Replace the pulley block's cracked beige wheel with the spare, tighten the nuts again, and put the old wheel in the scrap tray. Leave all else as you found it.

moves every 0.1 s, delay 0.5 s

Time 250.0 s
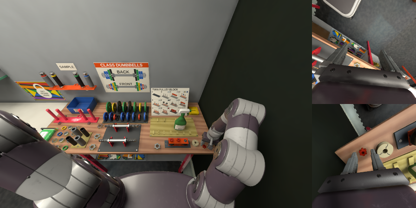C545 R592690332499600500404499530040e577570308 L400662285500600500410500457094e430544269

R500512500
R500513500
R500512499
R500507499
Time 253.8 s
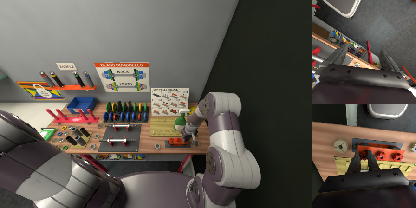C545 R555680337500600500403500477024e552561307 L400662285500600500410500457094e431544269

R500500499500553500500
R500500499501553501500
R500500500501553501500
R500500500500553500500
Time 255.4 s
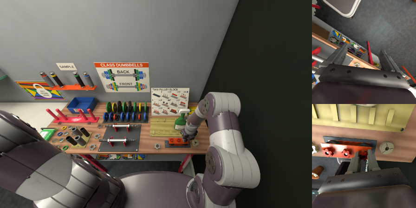C545 R555680337500600500598500521024e552561307 L400662285500600500410500457094e431544269

R501500500500462500500
R501500499500451500500
R500499499500447500500
R500499499500446500500
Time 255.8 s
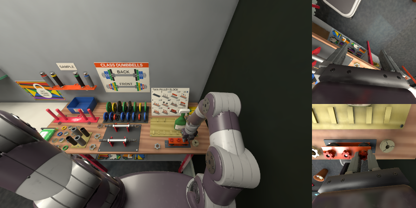C545 R555680337500600500598500520024e552561307 L400662285501600500410500457094e431544269

R500499499501446500500
R501500499501446500500
R501500500500446499500
R500499500500446499500
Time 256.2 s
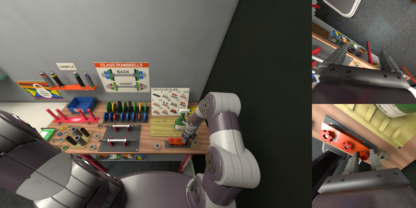C545 R555680337500600500567500574035e552561307 L400662285500600500410500457094e431544269

R500499499500446500500
R501499499500446500500
R501499499500446500500
R500500500500446500500
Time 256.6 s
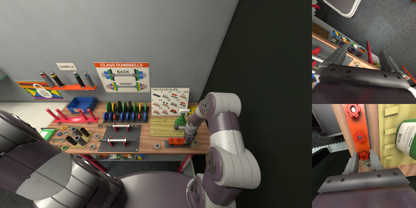C545 R556680337500600500491500600035e552561307 L400662285500600500410500457094e431544269

R500500500500447499500
R500499499500445499500
R500499499500445500500
R501499499500446500500
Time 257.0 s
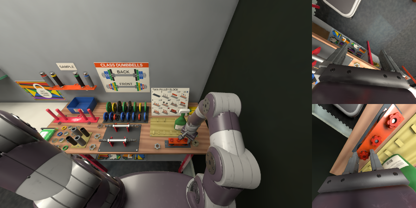C545 R556680337500600500420500560035e552561307 L400662285500600500410500457094e431544269

R501499499500446499500
R500500500500446499500
R500500500500447500500
R501499499500447500500
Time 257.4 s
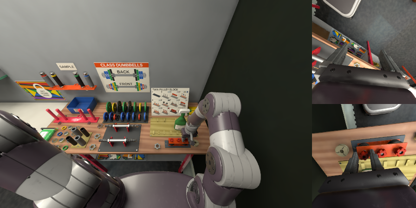C545 R555680337500600500402500482035e552561307 L400662285500600500410500457094e431544269

R501499499500446500500
R500499499500445500500
R500499500500446500500
R500499500500450500500
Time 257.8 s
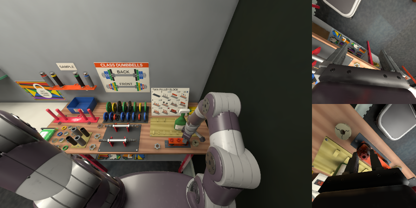C545 R555680337500600500447500415035e552561307 L400662285500600500410500457094e431544269

R500500499501465500500
R501500499501483500500
R501499499500494500500
hold
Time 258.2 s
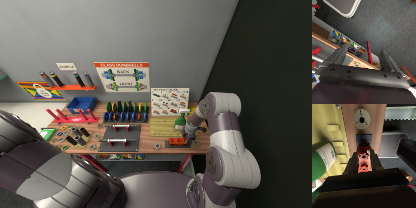C545 R555680337500600500527500404035e552561307 L400662285500600500410500457094e431544269

R500500500500500500500
hold
R500499499500500500465
hold
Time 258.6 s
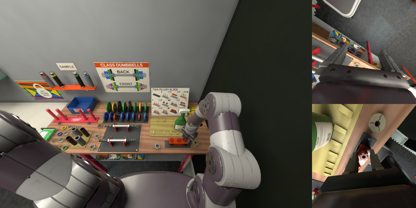C545 R555680337500600500566500424035e552561307 L400662285500600500410500457094e431544269

hold
hold
R501499500500502500500
R501499500500512500500
R501500499500524500500
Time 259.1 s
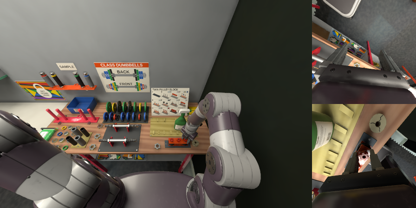C545 R555680337500600500566500425033e552561307 L400662285500600500410500457094e431544269

R501500499500536500500
R500500499500545500500
R500500499500549500500
R501500499500551500500
